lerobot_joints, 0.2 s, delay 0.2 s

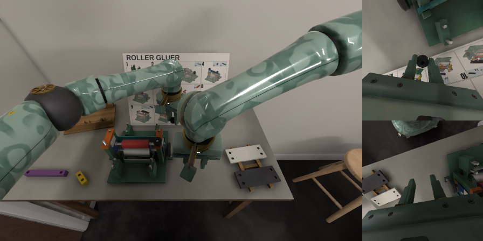R joints 120 14 -118 121 116 -72 125, 359 -39 130, 0 0 -100, 7 100 0, 35. L joints 88 8 -89 64 112 -102 53, 571 31 82, 1 0 -100, 58 81 0, 25. Torso joints 282. Base. Head 0 49. Camera 168 0 535, 66 0 -75, 0 -100 0
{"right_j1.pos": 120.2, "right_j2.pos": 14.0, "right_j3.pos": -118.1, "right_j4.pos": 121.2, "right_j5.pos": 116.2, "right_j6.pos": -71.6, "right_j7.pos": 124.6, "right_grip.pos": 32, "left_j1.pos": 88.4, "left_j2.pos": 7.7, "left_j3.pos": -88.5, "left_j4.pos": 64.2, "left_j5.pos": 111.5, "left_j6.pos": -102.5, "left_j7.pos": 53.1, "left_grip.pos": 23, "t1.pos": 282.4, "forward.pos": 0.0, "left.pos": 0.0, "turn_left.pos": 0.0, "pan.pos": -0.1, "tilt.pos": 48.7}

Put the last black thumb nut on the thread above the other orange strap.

{"right_j1.pos": 120.3, "right_j2.pos": 14.0, "right_j3.pos": -118.0, "right_j4.pos": 121.1, "right_j5.pos": 116.3, "right_j6.pos": -71.7, "right_j7.pos": 124.6, "right_grip.pos": 32, "left_j1.pos": 93.2, "left_j2.pos": 27.4, "left_j3.pos": -86.8, "left_j4.pos": 87.7, "left_j5.pos": 119.6, "left_j6.pos": -109.9, "left_j7.pos": 49.5, "left_grip.pos": 1, "t1.pos": 282.4, "forward.pos": 0.0, "left.pos": -0.1, "turn_left.pos": 0.0, "pan.pos": -0.2, "tilt.pos": 48.7}
